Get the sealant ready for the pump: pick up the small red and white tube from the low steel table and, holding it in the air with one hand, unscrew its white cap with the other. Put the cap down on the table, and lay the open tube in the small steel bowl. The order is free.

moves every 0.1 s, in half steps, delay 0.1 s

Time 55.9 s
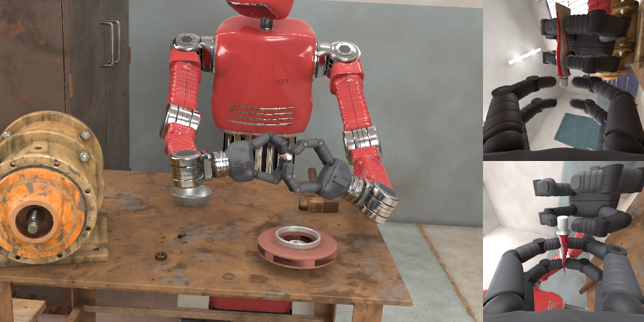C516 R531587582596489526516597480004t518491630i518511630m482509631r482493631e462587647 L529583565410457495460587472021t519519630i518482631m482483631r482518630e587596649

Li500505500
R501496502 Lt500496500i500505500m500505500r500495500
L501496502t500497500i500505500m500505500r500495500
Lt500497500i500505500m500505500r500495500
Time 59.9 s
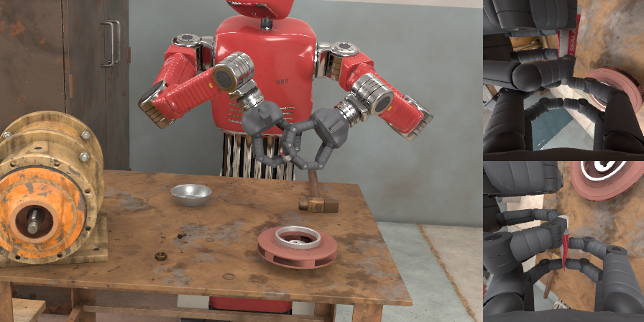C516 R530590581559580498422557475004t520491630i518511630m482509631r482493631e450573642 L530585565421556473560580491008t518513630i518489631m482493629r482508629e615575647

R500496500508488446500 L500500500489512553500t500509501m500490501r500509501
R500496500508486446500e498546518 L501500502490514555500t500504501
R501496502508486446500 L500500500490514555500t500500501m500495501r500505501
R501496502510488445500 L500500500492512554500t500498500
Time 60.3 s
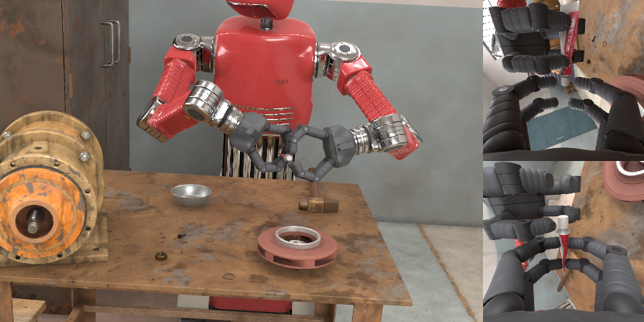C516 R531589582586550510454585474004t520491630i518511630m482509631r482493631e448584647 L530584565404518480522595480022t518520631i518482631m482484630r482516630e612590653

R501496502510488445500 L499500503492512554500m500498500
R501498502508486446500 L499500503490512555500
R501496502509486448500 L498500501491512552500
R501496504507490455500 L498500501492512543500
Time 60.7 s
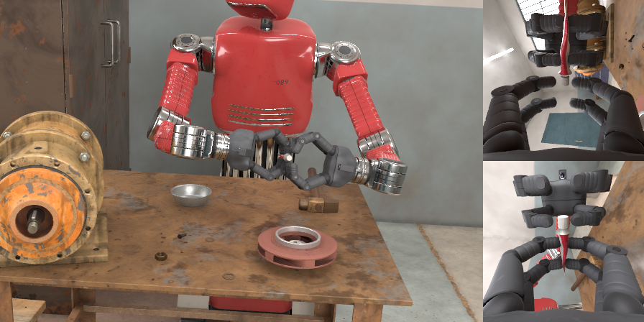C516 R531588582597510521495597478004t520491630i518511630m482509631r482493631e454591649 L530583565403477489481595474021t518518631i518482631m482482630r482518630e599600654

R501496504505492466500 L498496501493510534500
R501496502504494482500 L497496503497504520500
hold
hold
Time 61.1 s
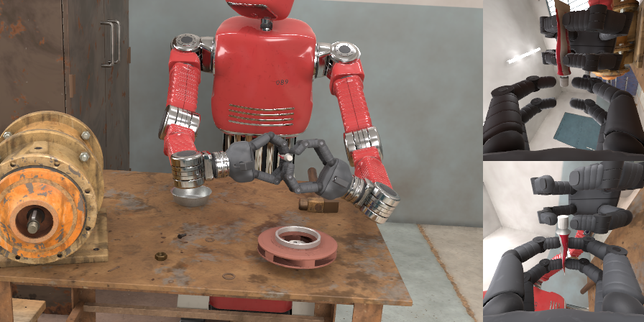C516 R532587582596489526516597482004t520491630i518511630m482509631r482493631e461588648 L530583565410457495460587472021t518518631i518482631m482482630r482518630e587597650

hold
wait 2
Lt500496500i500503500m500503500r500497500
Lt500495500i500505500m500505500r500496500
Lt500495500
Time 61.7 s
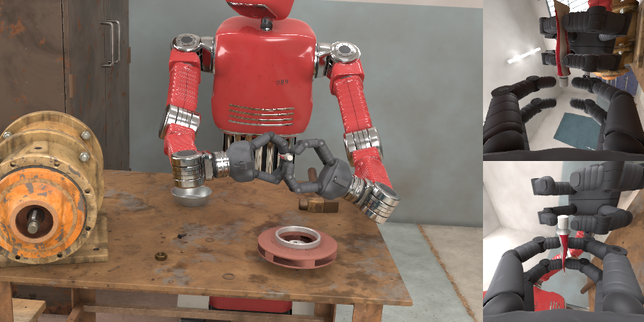C516 R532587582596489526516597482004t520491630i518511630m482509631r482493631e462588648 L530583565410457495460587472018t518517631i518483631m482483630r482517630e588597650

Lt500496500i500505500m500505500r500496500
Li500505500m500505500r500496500
Lt500502500i500505500m500505500r500496500
Li500500499m500505501r500496501
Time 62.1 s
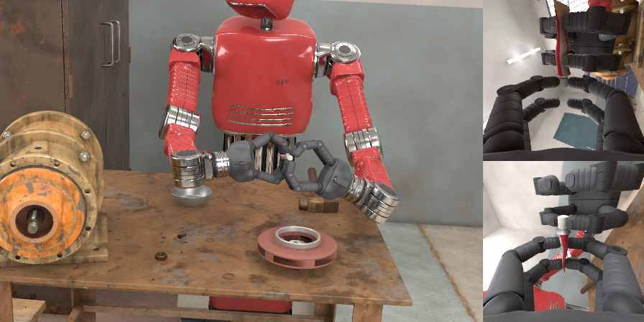C516 R532587582596489526516597482004t520491630i518511630m482509631r482493631e462588648 L530583565410457495460587472009t518513631i518487631m482488630r482513630e588597650

Li500499499m500505500r500496500
Lm500505500r500495500
Lr500495500
Lt500495498i500507497m500506496r500495497
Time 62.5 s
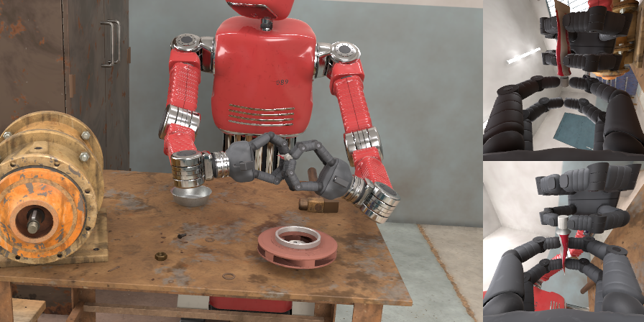C516 R532587582596489526516597482004t520491630i518511630m482509631r482493631e461588648 L530583565410457495460587472012t518515631i518487631m482494631r482508631e588597650

Lt500487493i500518490m500516488r500485489
Lt500482488i500526482m500524479r500477480
Lt500482488i500526480m500525478r500475479
Lm500525479
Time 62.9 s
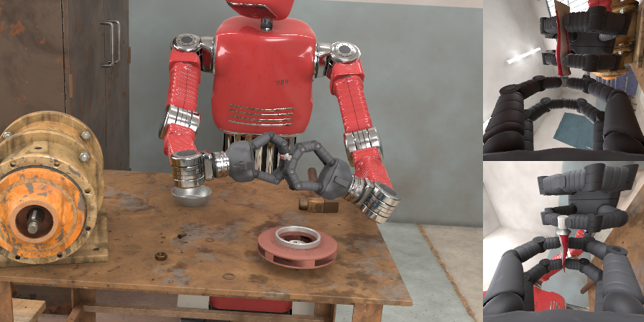C516 R531587582596489526516597482004t520491630i518511630m482509631r482493631e461588648 L530583565410457495460587472005t518511629i518490629m482496629r482506629e588597650

Li500526481m500525480r500475481
hold
hold
R501496502498502507500 L501496502499498492500
R501496502496506518500 L501494502502496482500e531506510
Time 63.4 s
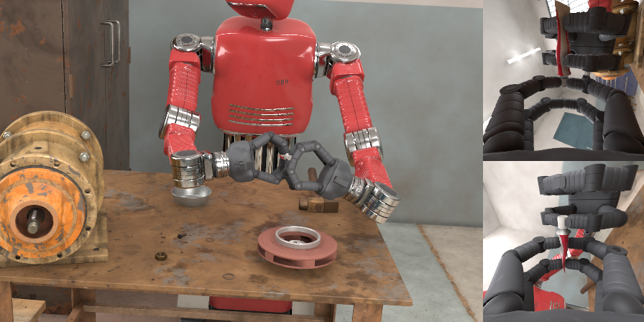C516 R532587582596490526515597482004t520491630i518511630m482509631r482493631e461588647 L530583565409458495461588472005t518511629i518490630m482496630r482506629e588597650

R501498502494508530500 L501494502505492471500
R499496503493510541500 L499494503505490460500
R499498503493512545500 L501496502507488455500
R501498502491512546500 L501494502507488453500
